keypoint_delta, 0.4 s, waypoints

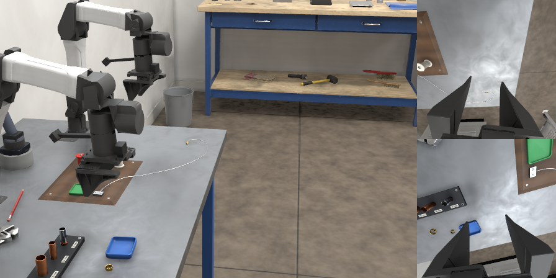R -278 608 1196, 4 100 4, 22 -5 97, 75. L -244 570 1768, 4 100 0, 40 -2 92, 60. Camera 729, 0 38 93, 100 0 0

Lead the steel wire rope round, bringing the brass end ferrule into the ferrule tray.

L554515497516499463491500536
